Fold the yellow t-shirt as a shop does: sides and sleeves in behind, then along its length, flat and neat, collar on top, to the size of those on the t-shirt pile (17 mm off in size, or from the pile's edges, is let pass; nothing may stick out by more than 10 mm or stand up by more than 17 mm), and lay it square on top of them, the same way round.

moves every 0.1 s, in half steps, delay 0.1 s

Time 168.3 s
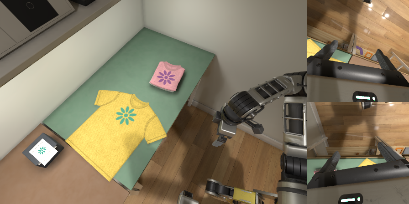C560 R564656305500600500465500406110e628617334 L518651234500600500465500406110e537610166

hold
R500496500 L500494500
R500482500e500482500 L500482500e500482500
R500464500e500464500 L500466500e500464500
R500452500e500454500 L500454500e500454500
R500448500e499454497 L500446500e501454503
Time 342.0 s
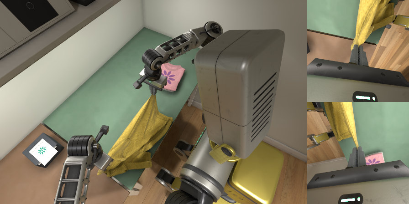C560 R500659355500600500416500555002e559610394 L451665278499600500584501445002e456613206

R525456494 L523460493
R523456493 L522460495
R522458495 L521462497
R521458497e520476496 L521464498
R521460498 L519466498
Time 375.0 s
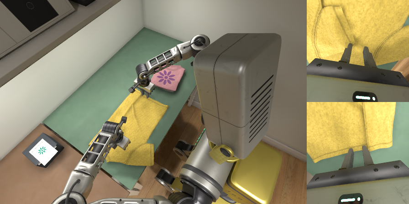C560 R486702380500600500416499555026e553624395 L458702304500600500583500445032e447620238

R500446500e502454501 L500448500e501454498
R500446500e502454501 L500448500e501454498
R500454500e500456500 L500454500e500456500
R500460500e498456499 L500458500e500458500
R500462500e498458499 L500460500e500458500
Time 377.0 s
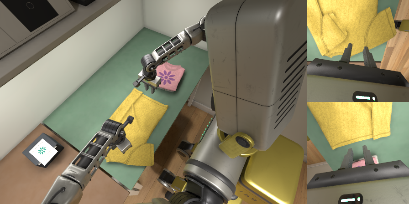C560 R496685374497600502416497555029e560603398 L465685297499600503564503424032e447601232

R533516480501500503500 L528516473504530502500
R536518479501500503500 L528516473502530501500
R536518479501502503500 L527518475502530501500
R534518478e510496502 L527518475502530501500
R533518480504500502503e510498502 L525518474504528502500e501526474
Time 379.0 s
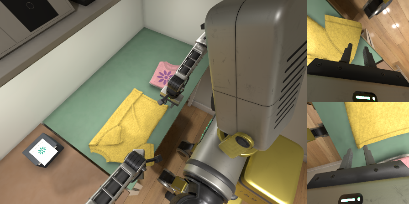C560 R519698360491599506417489555032e570610401 L483698279500599511498511401032e449614216

R498522499 L504520500e502526501
R499522497 L506522501e501530498
R499524497 L505524498
R498524499 L504524500
R500520500 L504522500
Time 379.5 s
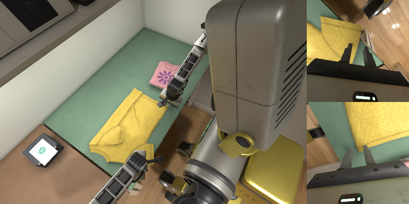C560 R519704359491599506417489555032e567613401 L484703279500599511498511401032e449620217

R500516500500500500496e502518501 L504516500500502500495
R498510499501500503500e504516502 L504508502e499508502
R497502503503500503494e502508501 L502502505503500499496e499498502
R494502504503500503500 L499502506504500500500
R494502504503500503495 L498502505506500501495
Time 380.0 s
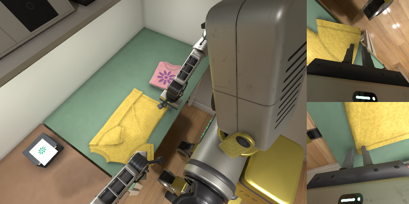C560 R519706359490599507417488554024e567616401 L485706279500599512497512401024e449622218

R491502505504500506500 L498502508507500499500
R494502504504500506495 L498502508507500499495
R491502505505500509500 L499502511509500500500
R494502504505500509494 L498502508511498501495
R493502506508500512500 L498502510515500500500
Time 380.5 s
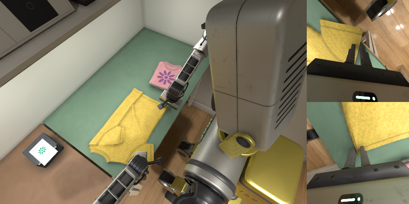C560 R517706360485598510418481554008e568617401 L485706281501598518497518402010e450622215

R496502505509500513497 L499502506518500499496
R493502506511500518500 L500502509524500500500e521512450
R494502504512500521505 L501502507525500498504e528518438
R494502504510502516500 L501502507518500499500
R497504501504500506495 L500504504507500499495
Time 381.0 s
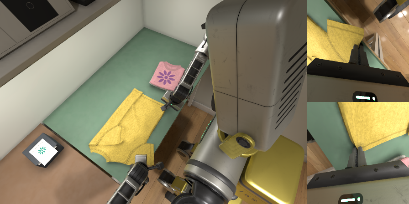C560 R516706361470594519422465551006e570620401 L485706282501594535498535406005e455625203

L500504504503500499500
hold
hold
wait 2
R498498504499500497500 L498494505500496496500
R496492505497500497500 L495484506502492492500
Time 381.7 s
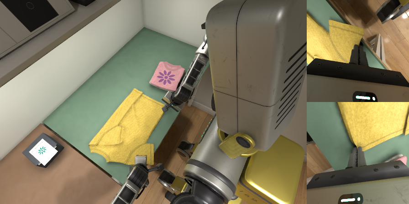C560 R516706361469593520422463551003e570620401 L485706282501593536498536407002e455625203

R497486503497500497500 L493478506501488489500
R497486501497500497500 L494476504501484489500
R497486501497500497500 L491478505501480489500
R495486502497500497500 L491478505501478489500
R495488502498500495500 L489478506501478487500
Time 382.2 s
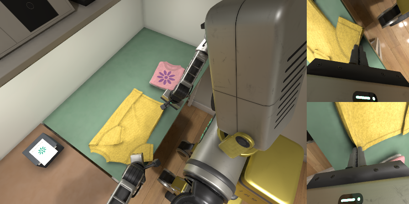C560 R515702361473595518421467552003e571617402 L483700283505593537515536408002e457622200

R494488504498500495500 L489480506500478485500
R494488504498500495500 L488482508500476485500
R496490505497500497500 L488482508500476485500
R494490504495500496500 L485482509499474482500
R493490506496500494500 L483482508500472480500
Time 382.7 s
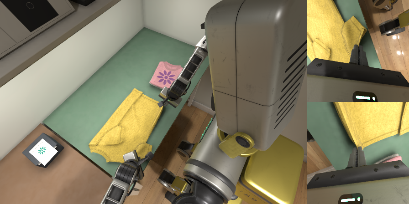C560 R514699362476596515420472553003e570614402 L480694285509592539539532414002e458620198

R491490505497500492500 L481482509500470480500
R490490507496500494500e491486496 L480482511498470479500
R490492507496500494500e494482499 L479484512497468479500
R489492506494500493500 L479484512497468479500
R487492505494500493500 L478486514497470479500
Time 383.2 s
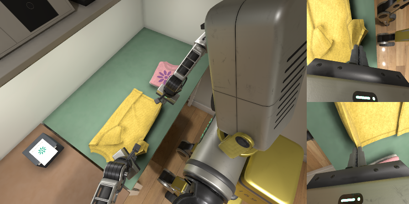C560 R511697364483598512418479554003e568610401 L475690288516590541567520429002e458618197

R489494506496500494500 L478488514497470479500
R490494507496500494500 L478490514494470480500
R490494508496500494500 L478490514493472481500
R488494508495500491500 L478492514490472482500
R488494508495500491500 L478492514490472482500
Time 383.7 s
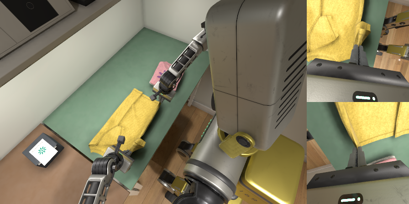C560 R508695366489599507417486554003e566609401 L469687292521589541587502450002e456618201

R488496508496500494500 L475492515490472482500e487490518
R487496509496500494500 L475492515490472482500
R485496509494500493500 L475492515490472482500
R485496509494500493500 L475494515490474482500
R488498508495500491500 L475498515490476484500
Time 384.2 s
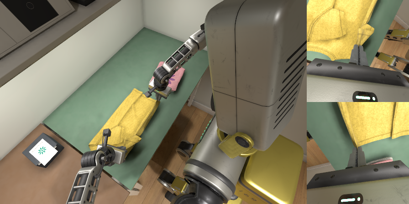C560 R505694368495600503416495555003e563609400 L462684296526588539595483475002e453616206

R488498508497500492500 L475500515490476484500
R488500508496500494500 L475500515491476487500
R486500507494500493500 L476502513490478489500
R486502507494500493500 L478504514487480490500
R488504508496500494500 L477506516485480489500
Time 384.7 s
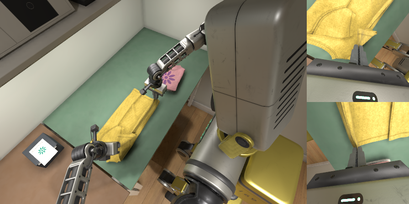C560 R501693370502600498416503555003e560610399 L456685300529589536595470498002e450616212

R488506508496500494500 L475508515486480492500
R488504508496500494500 L476510513485480493500
R488504508496500494500e482498492 L479512512485482495500
R488506508496500494500e485498493 L478512514485484495500e491498538
R488506508496500494500 L478510514486486496500e490492535
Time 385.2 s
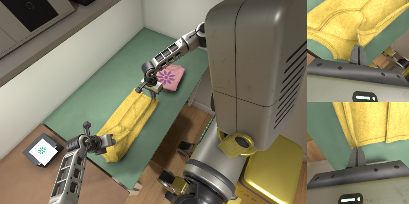C560 R498695372508600495417510554003e555611397 L450687304530591529591464519002e448616222

R488506508 L481512513487486499500
R490508507497500497500 L482514511489488499500
R490506507495500496500 L480510511489490499500
R490506507496500494500 L482512510489492499500
R490508507498500495500 L482514510491492500500
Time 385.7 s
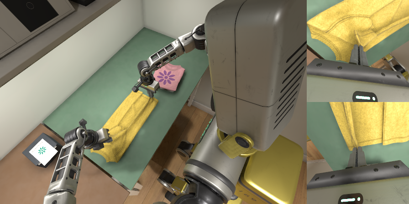C560 R495696374513599491417515554003e551613395 L444690307529593522588465533002e446616230

R491510505498500495500 L482516510493492501500
R491510505497500497500 L484516510492492503500
R491508505497500497500 L487518509490494502500
R494510504 L487518509492494503500
R492510503497500497500 L485516509492496503500
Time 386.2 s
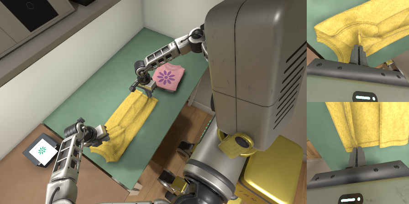C560 R493698375516598489418520554003e549616394 L441694310526595517586469541002e446617236

R493508506 L486514507494496504500
R497504503499500497500 L493510506
R500502500
L500500500500500500500
hold
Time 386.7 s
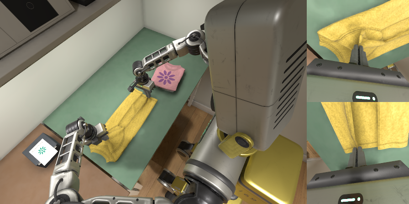C560 R491700376519598488418522553003e547617393 L438697311524596513585472544002e446618240

hold
R501496498 L501494498505498502500
R503492497501500503500 L504488495512496508500
R505490498503500503500 L505484494517494510500
R505490498503500503500 L507484494519494511500
R505490498 L507484494521494512500
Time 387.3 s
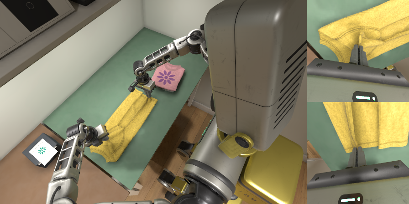C560 R492699376517598489418520554003e548616394 L439695310518596523585473545002e446616231

R508490497503500503500 L507482494520494514500
R509490495503500503500 L508482493520496514500
R509492495502500505500 L510484493521496512500
R508492497502500505500 L510484493523496513500
R509492495503500503500 L512484492521498512500
